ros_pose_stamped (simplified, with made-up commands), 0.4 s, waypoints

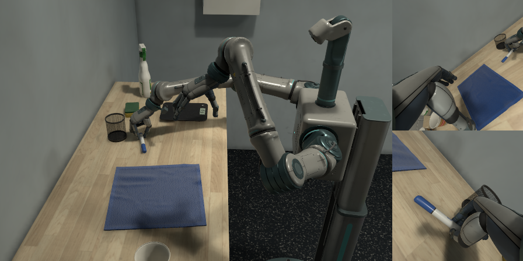R 757 -50 16, 0 1 -100, 91 42 0, 11, tips 15 33 122, 24 59 122, 7 59 123, -8 29 70, -16 30 61. L 458 273 336, 0 0 -100, -98 -19 0, 93, tips 15 10 122, 21 -103 119, 4 -105 123, -13 -106 119, -28 -102 98. Camera 280 1211 874, 16 -83 -53, -98 -18 0
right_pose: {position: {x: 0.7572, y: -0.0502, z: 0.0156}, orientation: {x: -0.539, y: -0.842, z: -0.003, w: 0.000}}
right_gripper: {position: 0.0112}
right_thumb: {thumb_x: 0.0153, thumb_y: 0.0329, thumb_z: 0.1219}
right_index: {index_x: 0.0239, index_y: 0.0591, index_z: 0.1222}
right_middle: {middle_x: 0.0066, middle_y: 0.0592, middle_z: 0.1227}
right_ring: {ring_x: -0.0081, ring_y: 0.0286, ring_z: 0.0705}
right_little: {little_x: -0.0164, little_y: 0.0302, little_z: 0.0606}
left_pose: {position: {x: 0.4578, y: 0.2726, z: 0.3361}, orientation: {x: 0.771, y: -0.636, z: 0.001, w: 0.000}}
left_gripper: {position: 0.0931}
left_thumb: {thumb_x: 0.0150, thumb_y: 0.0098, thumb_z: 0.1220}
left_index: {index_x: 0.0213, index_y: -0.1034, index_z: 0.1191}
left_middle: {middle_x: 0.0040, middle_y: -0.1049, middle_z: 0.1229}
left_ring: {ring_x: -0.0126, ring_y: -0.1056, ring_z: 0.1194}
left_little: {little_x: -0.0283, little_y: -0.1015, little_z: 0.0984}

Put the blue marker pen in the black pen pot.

right_pose: {position: {x: 0.7639, y: -0.0496, z: 0.0650}, orientation: {x: -0.506, y: -0.860, z: 0.000, w: -0.069}}
right_gripper: {position: 0.0000}
right_thumb: {thumb_x: 0.0179, thumb_y: 0.0556, thumb_z: 0.1123}
right_index: {index_x: 0.0214, index_y: 0.0497, index_z: 0.1194}
right_middle: {middle_x: 0.0055, middle_y: 0.0470, middle_z: 0.1170}
right_ring: {ring_x: -0.0080, ring_y: 0.0277, ring_z: 0.0653}
right_little: {little_x: -0.0162, little_y: 0.0300, little_z: 0.0591}
left_pose: {position: {x: 0.4578, y: 0.2725, z: 0.3361}, orientation: {x: 0.772, y: -0.636, z: 0.001, w: 0.000}}
